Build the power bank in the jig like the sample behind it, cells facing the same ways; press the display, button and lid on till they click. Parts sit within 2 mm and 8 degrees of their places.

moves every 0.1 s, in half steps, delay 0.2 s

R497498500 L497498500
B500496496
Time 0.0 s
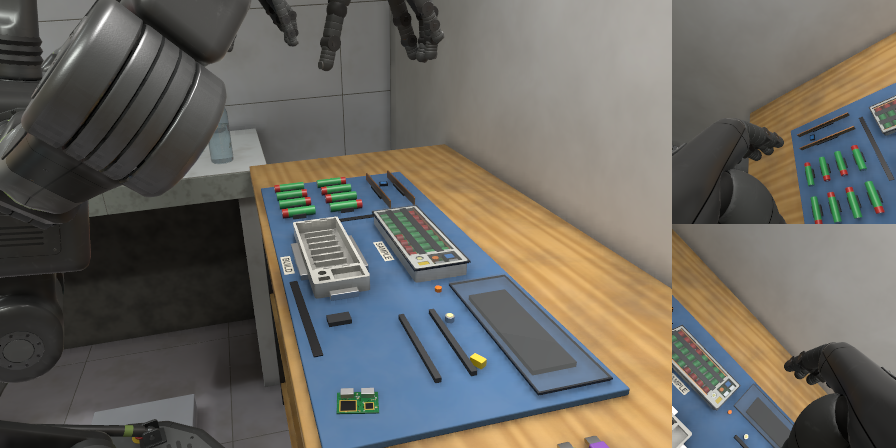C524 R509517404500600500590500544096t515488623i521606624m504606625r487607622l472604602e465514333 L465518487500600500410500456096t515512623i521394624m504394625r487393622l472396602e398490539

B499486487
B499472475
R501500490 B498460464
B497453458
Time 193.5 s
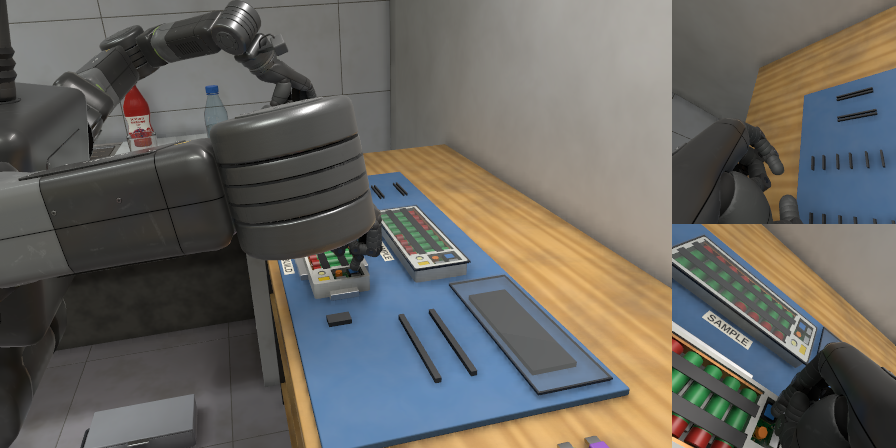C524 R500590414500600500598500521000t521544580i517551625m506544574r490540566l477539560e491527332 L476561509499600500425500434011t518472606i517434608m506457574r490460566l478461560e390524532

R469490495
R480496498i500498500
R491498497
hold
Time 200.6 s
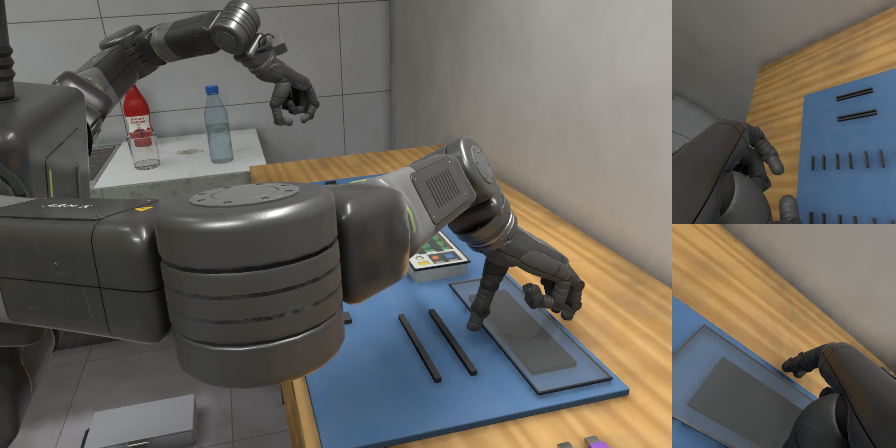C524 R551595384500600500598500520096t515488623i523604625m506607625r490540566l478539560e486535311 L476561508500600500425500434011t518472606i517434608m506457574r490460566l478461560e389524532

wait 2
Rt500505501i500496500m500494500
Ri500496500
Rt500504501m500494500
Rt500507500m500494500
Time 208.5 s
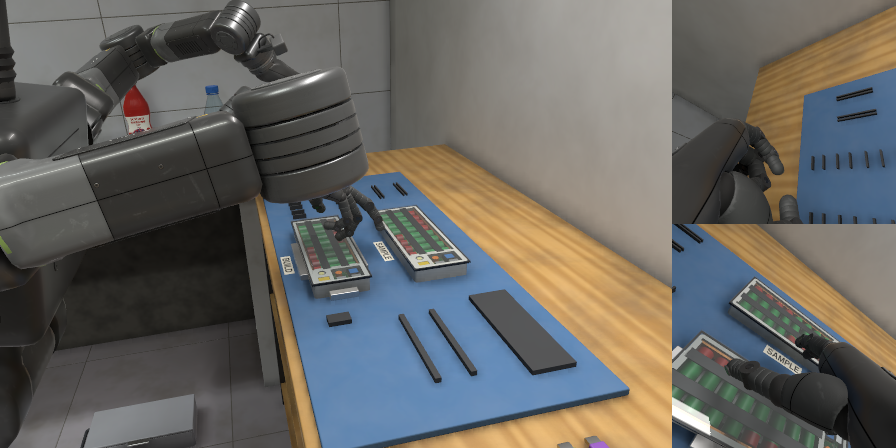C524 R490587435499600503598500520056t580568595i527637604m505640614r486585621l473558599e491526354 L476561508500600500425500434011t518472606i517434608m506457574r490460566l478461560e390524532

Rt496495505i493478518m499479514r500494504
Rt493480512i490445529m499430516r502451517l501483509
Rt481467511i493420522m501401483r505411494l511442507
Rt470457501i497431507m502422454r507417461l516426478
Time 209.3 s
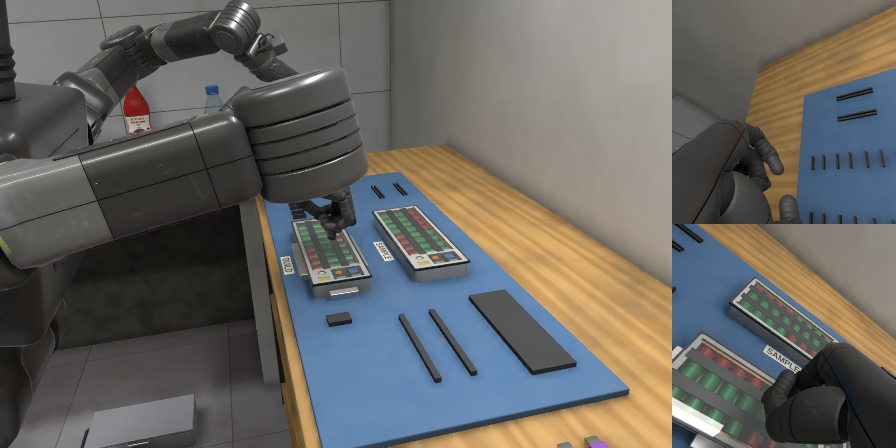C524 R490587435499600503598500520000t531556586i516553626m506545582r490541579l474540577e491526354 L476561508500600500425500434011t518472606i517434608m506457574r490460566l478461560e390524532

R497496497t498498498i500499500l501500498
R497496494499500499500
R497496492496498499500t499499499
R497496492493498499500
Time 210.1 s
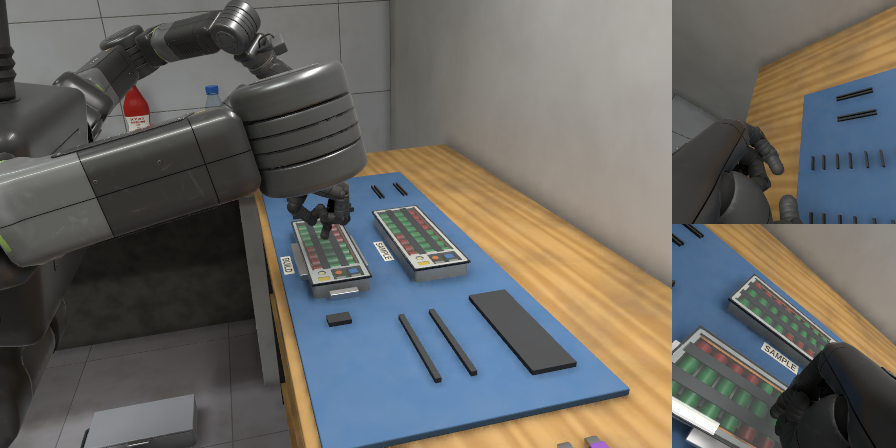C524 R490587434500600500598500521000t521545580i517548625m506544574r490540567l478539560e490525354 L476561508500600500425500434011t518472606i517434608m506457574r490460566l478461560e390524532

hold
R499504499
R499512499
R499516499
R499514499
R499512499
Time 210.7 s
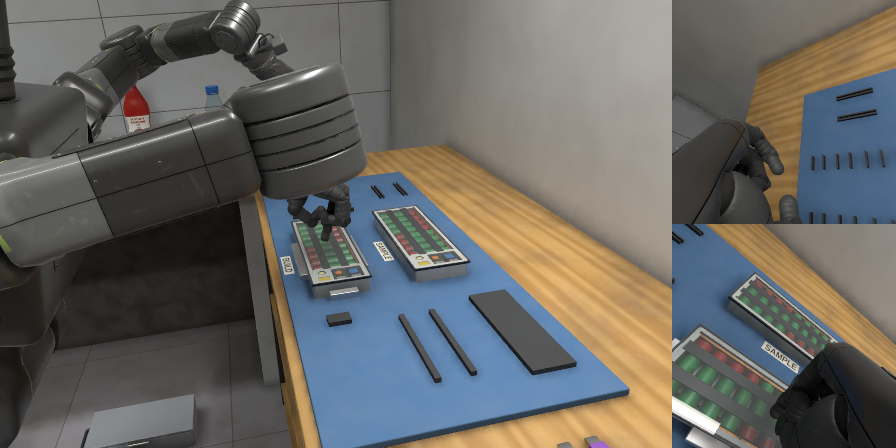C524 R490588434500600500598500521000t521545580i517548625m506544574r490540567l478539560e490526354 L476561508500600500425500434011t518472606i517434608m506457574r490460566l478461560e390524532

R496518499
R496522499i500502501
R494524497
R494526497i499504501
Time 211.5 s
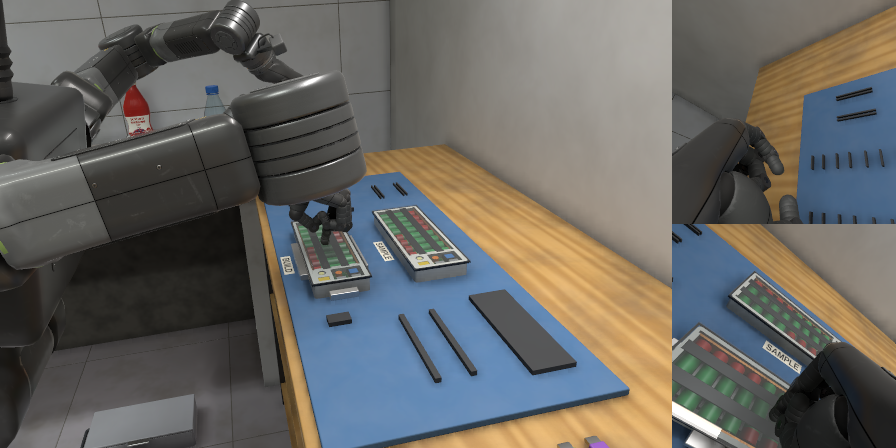C524 R491590434501600501598499521000t521544580i518544623m506544574r490540567l478539560e491527354 L475561508500600500425500434011t518472606i517434608m506457574r490460566l478461560e390524532

Ri498509503
Ri499506502
R499500499499500501500i499507502
R496498499497498503500i499508502
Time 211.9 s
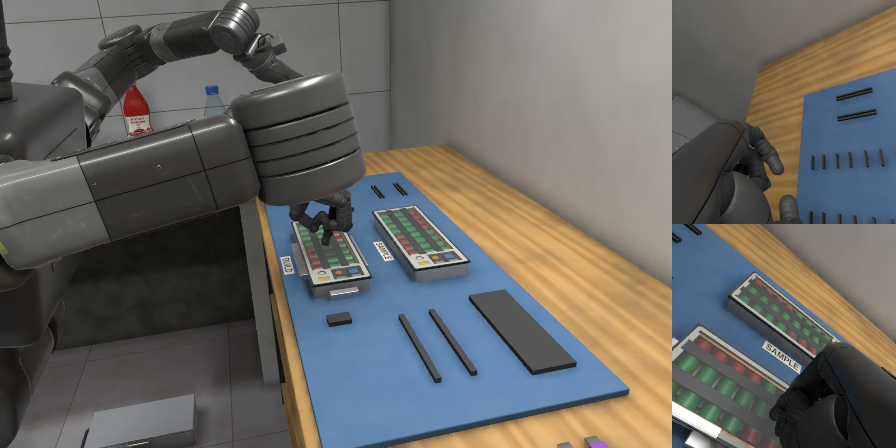C524 R491589434501600501598498520000t521544580i518545624m506544574r490540567l478539560e491527354 L475561508500600500425500434011t518472606i517434608m506457574r490460566l478461560e390524532

R494482497i499506502
R491452494i499506502
R491422486i500499500
R487412476i501496499
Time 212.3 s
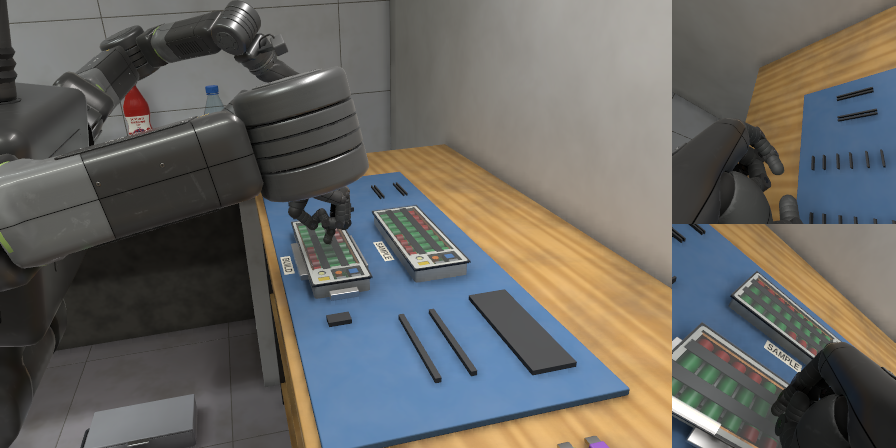C524 R490587434500600500598500521000t521544580i517552626m506544574r490540567l478539560e490526354 L476561509499600500425500434011t518472606i517434608m506457574r490460566l478461560e390524532

R480414464i501496499
R474418450
R471422441
R469426440
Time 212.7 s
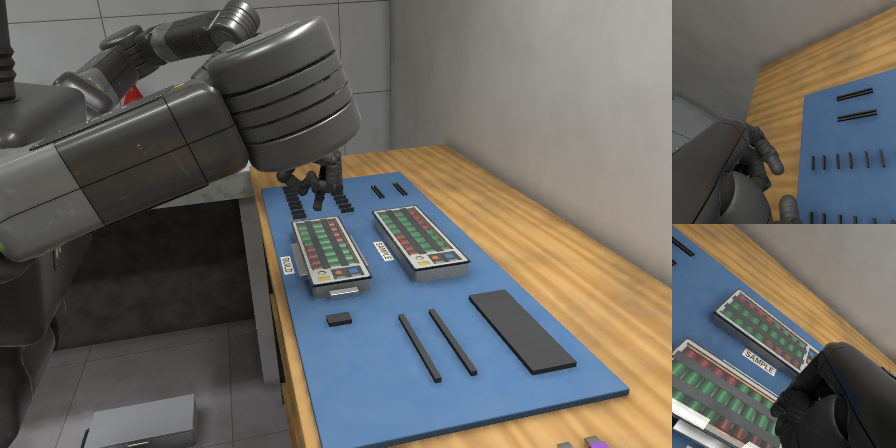C524 R487570429500600500598500521000t521544580i517549625m506544574r490540567l478539560e489517349 L476561508500600500425500434011t518472606i517434608m506457574r490460566l478461560e390524532

R472440448
R480458464
R488476478
hold
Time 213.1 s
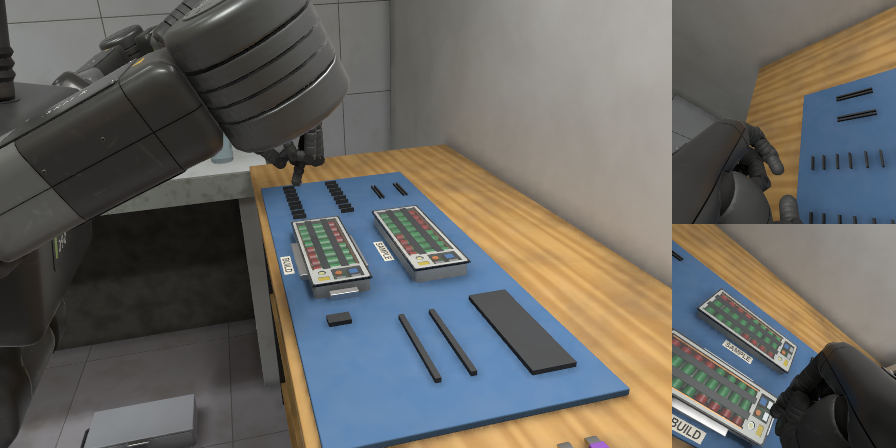C524 R482557418500600500598500521000t521544580i518548625m506544574r490540567l478539560e486510339 L476561508500600500425500434011t518472606i517434608m506457574r490460566l478461560e390524532

R499496496
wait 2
Rt500500503i499503501m500500501
Rt499498518i499517504m499501512r500499504l500500501
Rt497481538i500533504m499509532r499501525l501498514
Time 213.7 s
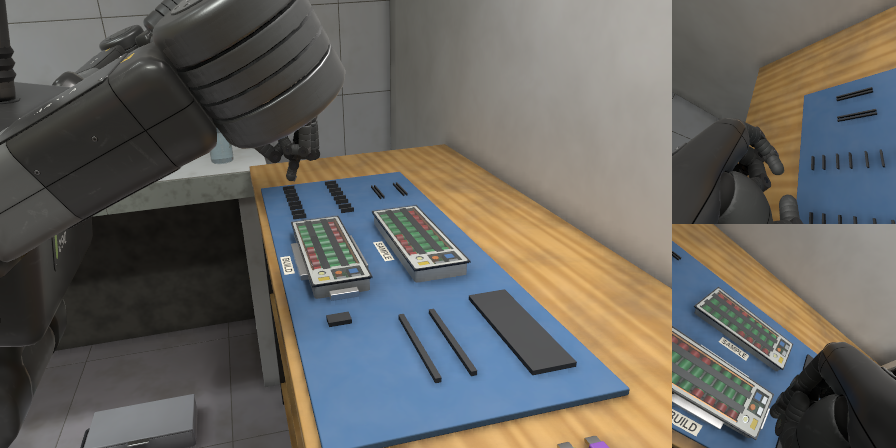C524 R481555416500600500598500521000t521544580i518548625m506544574r490540567l478539560e485508337 L476561508499600500425500434011t518472606i517434608m506457574r490460566l478461560e390524532

Rt495458540i503543501m498538546r498528550l499510538
Rt495448524i503537497m499559537r498556549l495543546
Ri502525496m499552517r499557528l493561528
Rt499481498i502515496r499539505l496553504
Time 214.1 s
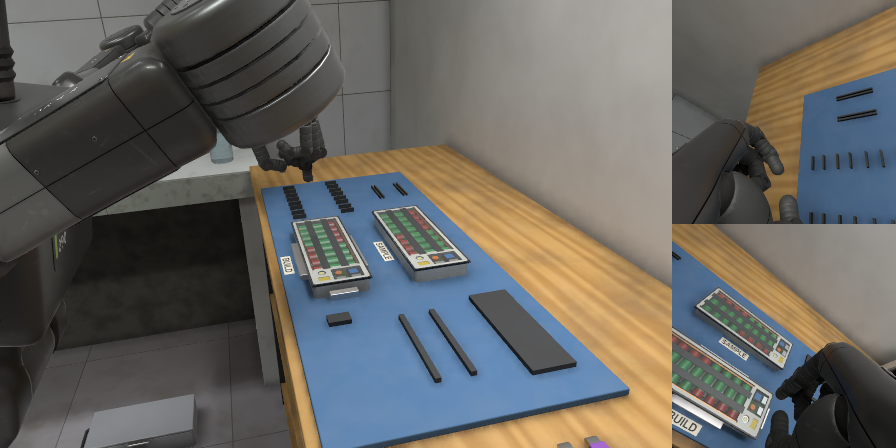C524 R481555417500600500598500521023t518528617i517578629m505554608r489542595l478536578e485508337 L476561508500600500425500434011t518472606i517434608m506457574r490460566l478461560e390524532

Rt500493498m500510499r500519498l499524495
Rm500503500l501509496
Rl500505497
hold
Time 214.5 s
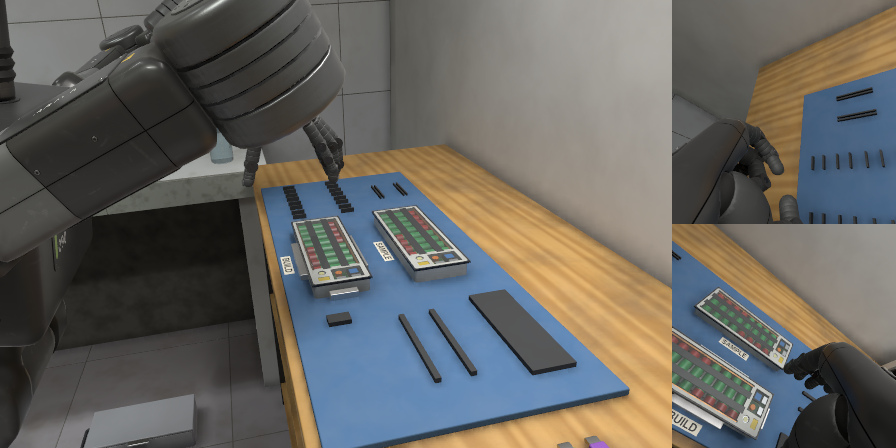C524 R481555417500600500598500521096t515489623i520604625m504605625r488603622l472600605e485508337 L476561508500600500425500434011t518472606i517434608m506457574r490460566l478461560e390524532

hold
hold
Rl500500501
hold
hold
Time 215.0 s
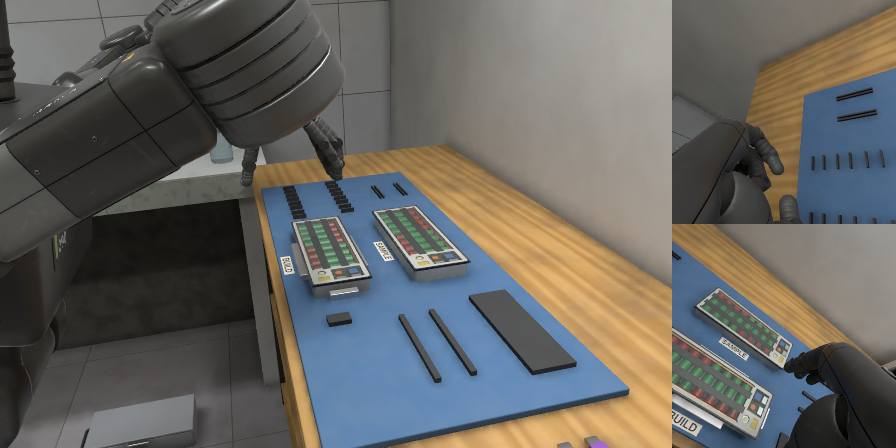C524 R481555417500600500598500521096t515488623i521604625m504607625r488606622l472605602e485508337 L476561508500600500425500434011t518472606i517434608m506457574r490460566l478461560e390524532

hold
hold
hold
hold
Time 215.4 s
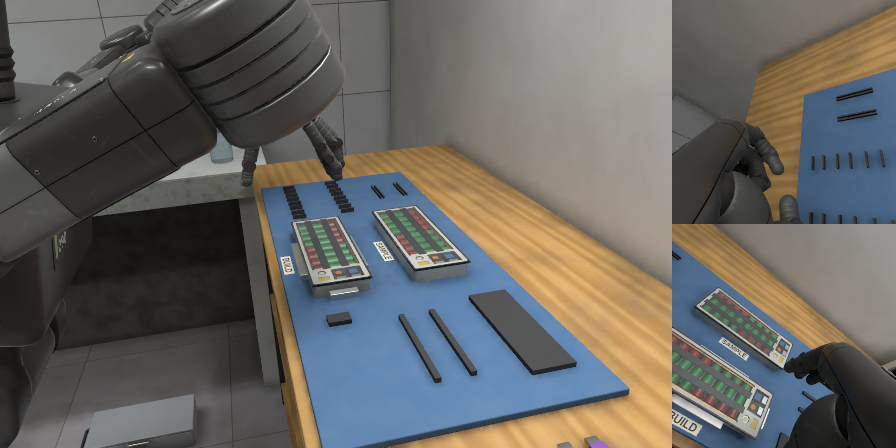C524 R481555417500600500598500521096t515488623i521604625m504607625r488606622l472603603e485508337 L476561508500600500425500434011t518472606i517434608m506457574r490460566l478461560e390524532

hold
hold
hold
hold
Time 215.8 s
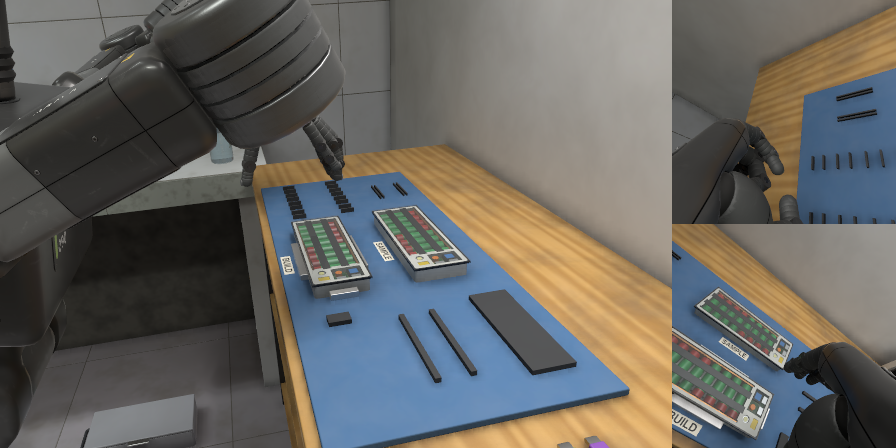C524 R481555417500600500598500521096t515488623i521604625m504607625r488606622l472603603e485508337 L476561508500600500425500434011t518472606i517434608m506457574r490460566l478461560e390524532

done
